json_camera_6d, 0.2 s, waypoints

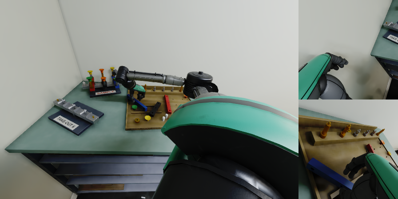R -84 -1 647, -11 81 58, 70 -35 62, 30, tips 15 25 124, 24 69 125, 6 69 125, -10 40 66, -21 39 59. L -356 61 39, -11 80 58, 81 41 -41, 96, tips 15 12 123, 21 -106 124, 4 -106 125, -13 -107 122, -28 -104 102. Base. Head -55 31. Camera 1302, 11 -80 -58
{"right": {"position": [-0.084, -0.001, 0.647], "rotation": [-0.705, -0.474, 0.527, 0.700, -0.353, 0.620], "gripper": 0.030, "thumb": [0.015, 0.025, 0.124], "index": [0.024, 0.069, 0.125], "middle": [0.006, 0.069, 0.125], "ring": [-0.010, 0.040, 0.066], "little": [-0.021, 0.039, 0.059]}, "left": {"position": [-0.356, 0.061, 0.039], "rotation": [0.572, -0.426, 0.701, 0.813, 0.413, -0.411], "gripper": 0.096, "thumb": [0.015, 0.012, 0.123], "index": [0.021, -0.106, 0.124], "middle": [0.004, -0.106, 0.125], "ring": [-0.013, -0.107, 0.122], "little": [-0.028, -0.104, 0.102]}, "base": [0.000, 0.000, 0.000], "head": [-0.961, 0.550]}

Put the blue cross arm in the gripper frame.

{"right": {"position": [-0.085, 0.005, 0.651], "rotation": [-0.706, -0.475, 0.525, 0.699, -0.353, 0.622], "gripper": 0.030, "thumb": [0.015, 0.025, 0.124], "index": [0.024, 0.069, 0.125], "middle": [0.006, 0.069, 0.125], "ring": [-0.010, 0.040, 0.066], "little": [-0.021, 0.039, 0.060]}, "left": {"position": [-0.356, 0.060, 0.038], "rotation": [0.572, -0.426, 0.701, 0.812, 0.413, -0.411], "gripper": 0.096, "thumb": [0.015, 0.012, 0.123], "index": [0.021, -0.106, 0.124], "middle": [0.004, -0.106, 0.125], "ring": [-0.013, -0.107, 0.122], "little": [-0.028, -0.104, 0.102]}, "base": [0.000, 0.000, 0.000], "head": [-0.961, 0.550]}
